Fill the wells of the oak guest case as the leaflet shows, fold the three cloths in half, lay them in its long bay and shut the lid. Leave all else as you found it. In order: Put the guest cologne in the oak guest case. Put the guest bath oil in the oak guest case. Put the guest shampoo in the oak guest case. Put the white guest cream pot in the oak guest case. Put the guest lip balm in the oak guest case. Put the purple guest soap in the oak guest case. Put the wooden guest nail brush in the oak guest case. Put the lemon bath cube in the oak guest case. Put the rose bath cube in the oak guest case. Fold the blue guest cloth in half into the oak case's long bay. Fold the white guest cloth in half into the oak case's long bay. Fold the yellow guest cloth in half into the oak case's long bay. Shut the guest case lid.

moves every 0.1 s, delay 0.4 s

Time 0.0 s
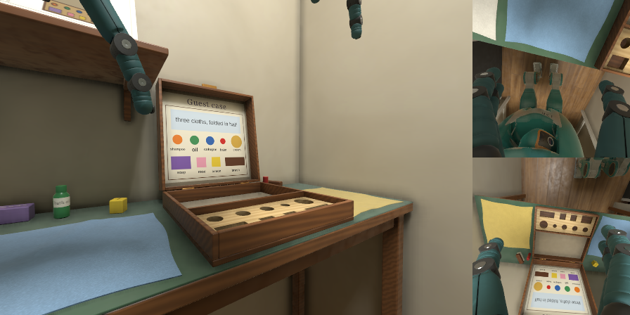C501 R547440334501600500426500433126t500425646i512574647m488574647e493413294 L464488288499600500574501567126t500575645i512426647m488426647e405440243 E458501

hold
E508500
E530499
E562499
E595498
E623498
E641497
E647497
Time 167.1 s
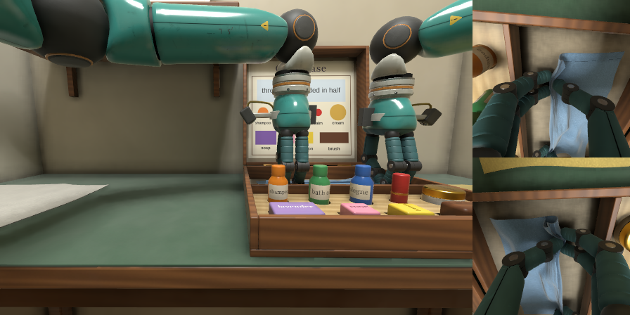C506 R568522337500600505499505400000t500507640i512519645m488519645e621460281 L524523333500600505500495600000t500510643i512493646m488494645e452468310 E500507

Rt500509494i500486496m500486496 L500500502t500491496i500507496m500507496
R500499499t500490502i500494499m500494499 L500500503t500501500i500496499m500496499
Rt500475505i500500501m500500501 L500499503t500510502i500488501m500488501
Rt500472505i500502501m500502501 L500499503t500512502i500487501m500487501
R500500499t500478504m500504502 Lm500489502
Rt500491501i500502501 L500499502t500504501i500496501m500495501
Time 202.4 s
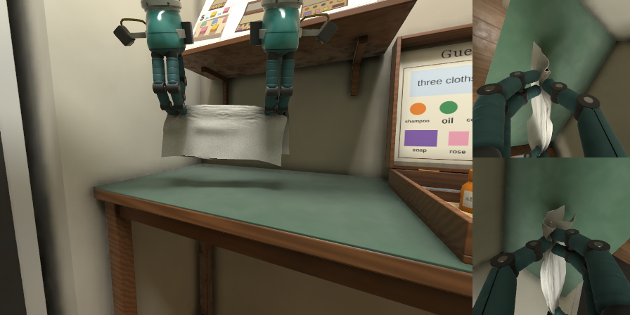C506 R519488343502591542496542409000t500492643i512506644m488507645e590447301 L474487348502591542503458591000t500496643i512478645m488479646e405452298 E500507

B500498483
B499497467
L501500499501500501500 B499495452
B498494442
B498493434
B498493429
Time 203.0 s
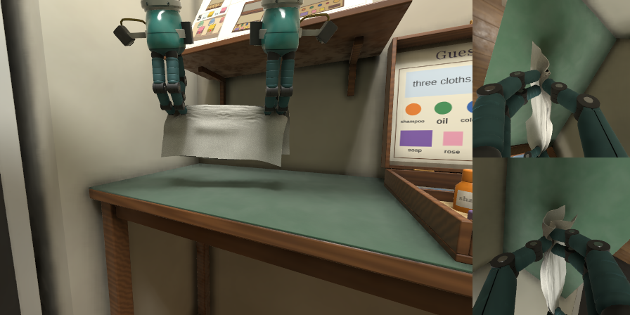C506 R519488343502591542496542409000t500492643i512506644m488507645e592447299 L474487348502591542503458591000t500496643i512478645m488479646e407452300 E500507

B498493430
B498494435
B498494442
B499495451
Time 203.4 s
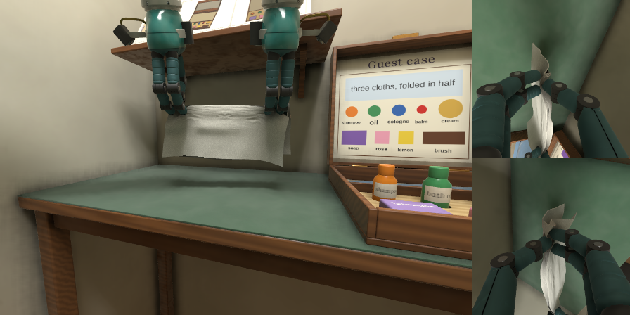C506 R520488343502591542496542409000t500492643i512506644m488507645e590447301 L474487348502591542504458591000t500496643i512478645m488479646e405452298 E500507

B499496465
B500498481
hold
hold
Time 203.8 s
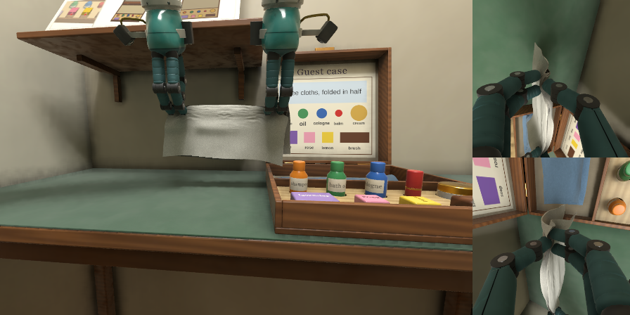C506 R519488343502591542496542409000t500492643i512506644m488507645e590447301 L474487348501591542504458591000t500496643i512478645m488479646e405452298 E500507

hold
hold
hold
hold
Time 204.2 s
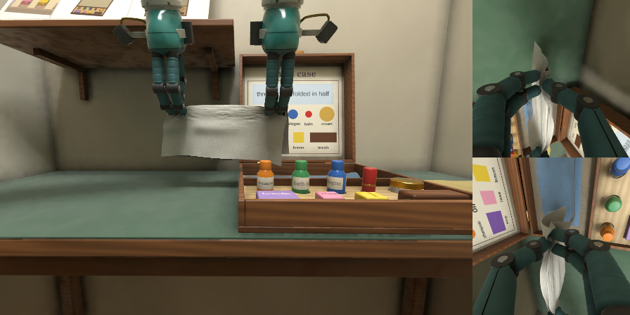C506 R519488343501591542496542409000t500492643i512506644m488507645e590447301 L474487348501591542504458591000t500496643i512478645m488479646e405452298 E500507

hold
hold
hold
hold
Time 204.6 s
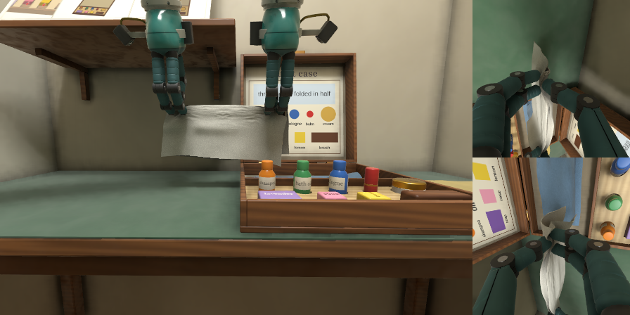C506 R519488343502591542496542409000t500492643i512506644m488507645e590447301 L474487348502591542504458590000t500496643i512478645m488479646e405452298 E500507

hold
hold
hold
R506500500 L506500500
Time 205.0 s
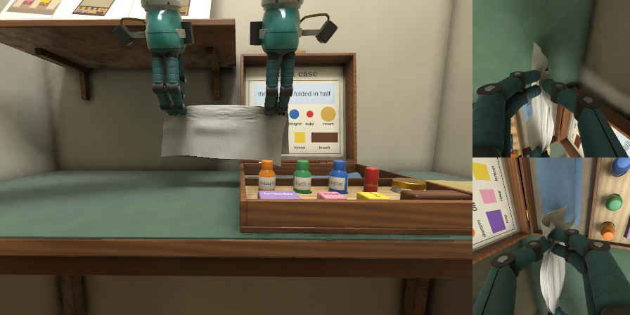C506 R519488343502591542496542409000t500492643i512506644m488507645e590447301 L474487348502591542504458590000t500496643i512478645m488479646e405452298 E500507

R512500500501500500500 L512499500501499500500
R519500501501499500500 L518499500
R523500501502499500500 L522499500502499500500
R526500502502499500500 L526500500502499500500
R528500503502499500500 L528500501502499500500
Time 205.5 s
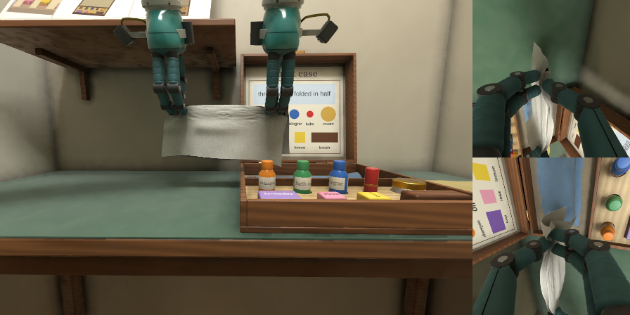C506 R521488343502591542496542410000t500492643i512506644m488507645e592448300 L476487348502591542503458590000t500496643i512478645m488479646e407452299 E500507

R529500505502498500500 L529500502502499500500
R529500505502499499500 L529500502503499500500
R528500506503500500500 L528500504503500500500
R527501508503500500500 L527501506503500500500
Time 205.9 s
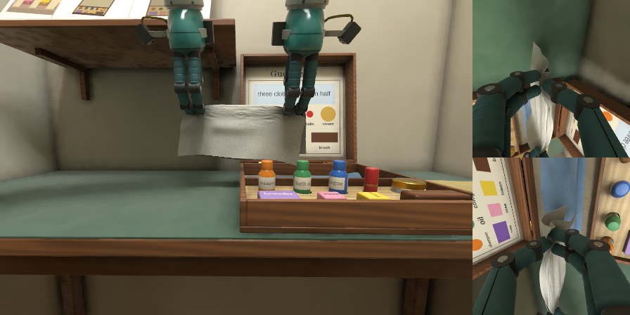C506 R529488343501589545497545411000t500492643i512506644m488507645e599449296 L484486348501589545502455589000t500496643i512478645m488479646e413451302 E500507

R527502510503500500500 L527501510503500499500
R527502512503500500500 L526501512503500499500
R525502514503500500500e514500486 L524502514504500500500
R524502516503500500500 L524502515504500500500
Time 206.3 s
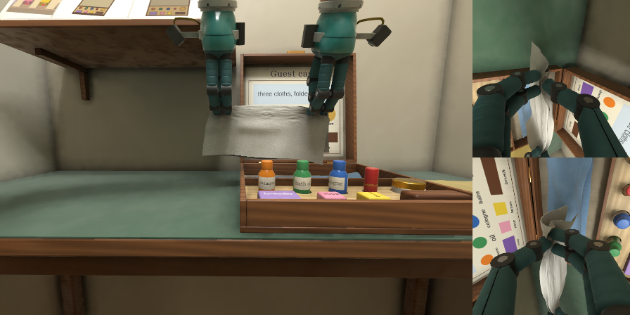C506 R542488346501588548499548412000t500492643i512506644m488507645e609450290 L497486349500588548501452588000t500496643i512478645m488479646e425451306 E500507

R522503517504500500500 L522503517503500500500
R520505519504500500500 L520504519504500500500
R517506520504500499500 L517506520504500500500
R514508520503500499500 L514507520504500500500
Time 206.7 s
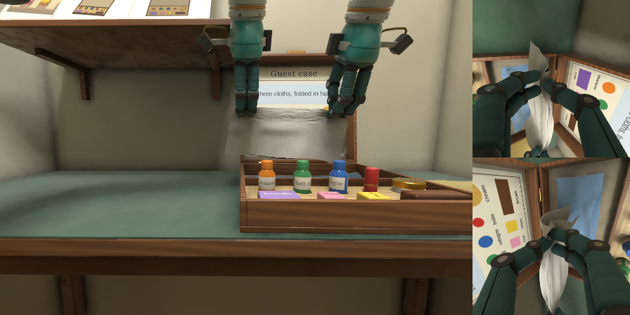C506 R554488351501585552499552415000t500492643i512506644m488507645e617451283 L508487354500585552501448585000t500496643i512478645m488479646e436451308 E500507

R509509518502500500500 L509509518
R505510516502500500500 L506511516
R503511512 L503511513501501499500
R502509508 L501509508
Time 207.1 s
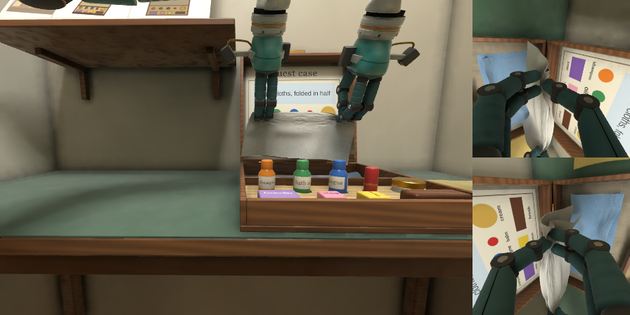C506 R562490359501582557499557418000t500492643i512506644m488507645e620453281 L517488362500583556501444583000t500496643i512478645m488479646e446452308 E500507

R501505504 L500505504
hold
hold
hold
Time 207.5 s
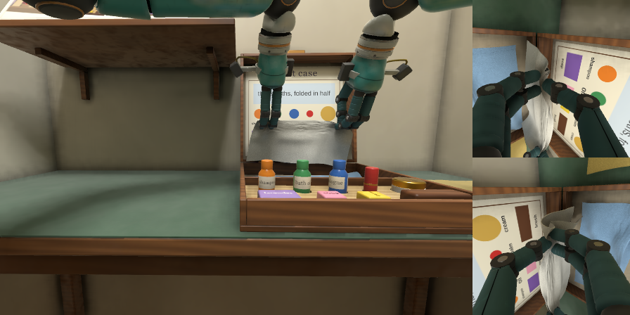C506 R565494366501581559499559419000t500492643i512506644m488507645e620456282 L520493369501581558501442581000t500496643i512478645m488479646e450455308 E500507

hold
R500500500
R499500500
L499500500
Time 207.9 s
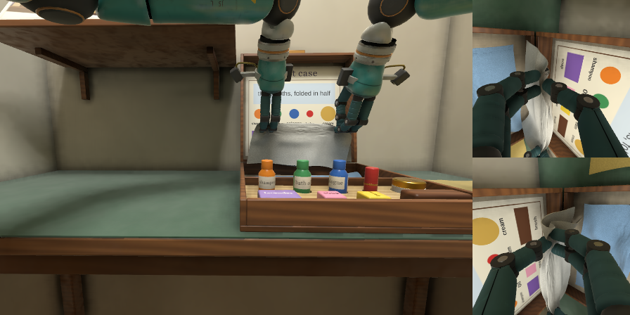C506 R566496367501581559499559419000t500492643i512506644m488507645e619456282 L520494370501581559501441581000t500496643i512478645m488479646e450456309 E500507

hold
hold
hold
hold
hold
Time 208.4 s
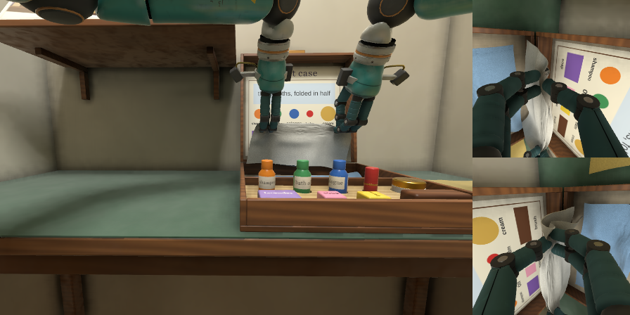C506 R565496367501581559499559419000t500492643i512506644m488507645e619456282 L520494370501581559501441581000t500496643i512478645m488479646e450456309 E500507

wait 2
R502502499 L502502499
R503505497499500501500 L504505498
R504508496 L504508496499499501500
R505510495498500500500 L504510495498499501500
R504512493497500500500 L503512494498499500500
R502514493497500500500 L502514493497500500500
R501514493496500500500 L501514493496500500500
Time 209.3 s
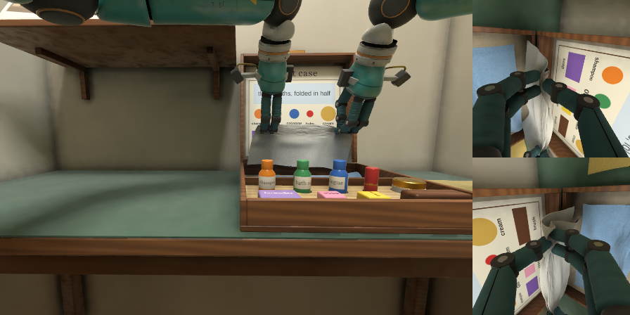C506 R566497366500581558499558419000t500492643i512506644m488507645e620457281 L521495370501581559501441581000t500496643i512478645m488479646e451457309 E500507

R501513492495500500500 L501513492495500500500
R501512491494500500500 L501512491494500500500
R500511490493500500500 L500512491493500500500
R499510491492500500500 L499511492492500500500
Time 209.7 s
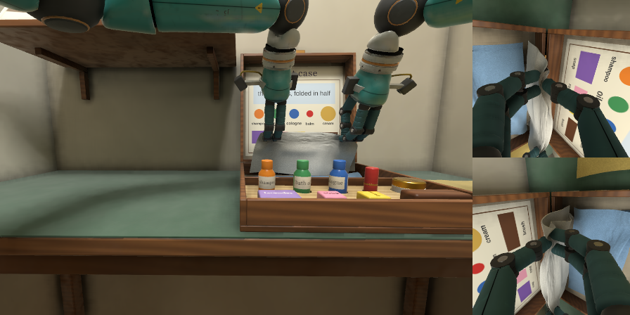C506 R567503363500584555499555416000t500492643i512506644m488507645e621458280 L522501367500583555501445583000t500496643i512478645m488479646e452459309 E500507

R500510491492500500500 L500511491492500500500
R500509491493500500500e499499501 L500510492493500500500
R500508492493500500500e498498502 L500509492493501500500
R500507493493500500500 L500508492493501500500
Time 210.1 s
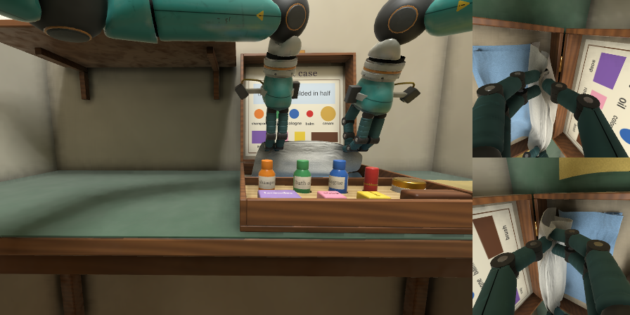C506 R568507360500588548499548412000t500492643i512506644m488507645e622459280 L522505363500587549500451587000t500496643i512478645m488479646e452461309 E500507

R500508493493500500500 L500508493493500500500
R500507492493500500500 L500508493492500500500
R500506492492500500500 L500507493493500500500
R500506493492500500500 L500507493493500500500
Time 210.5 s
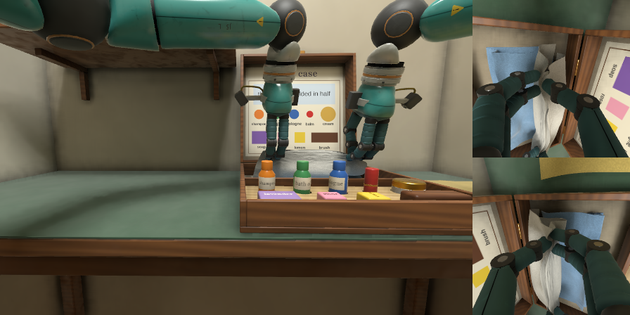C506 R567512356500592538499538408000t500492643i512506644m488507645e621459281 L522510359500592538501462592000t500496643i512478645m488479646e453463309 E500507

R500506493493500500500 L500508493493500500500
R500507493493500500500 L500508493493500500500
R500507492493500500500 L500507492493500500500
R500506492493500500500 L500506493493500500500
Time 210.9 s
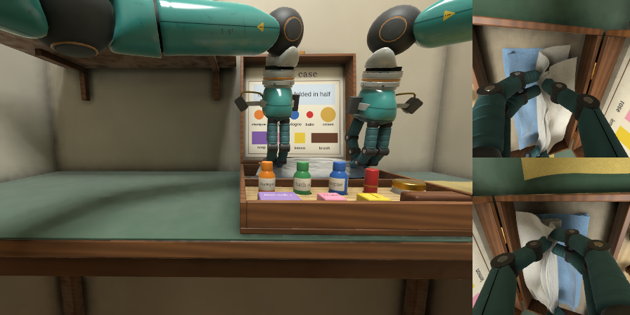C506 R567515352500596528499528404000t500493643i512506644m488507645e620460283 L522514356500596528501472596000t500496643i512478645m488479646e454465309 E500507

R500505493493500500500 L500506493493500500500
R500505494494500500500 L500506494494500500500
R500505494495500500500 L500506494495500500500
R500504495496500500500 L500504495496500500500
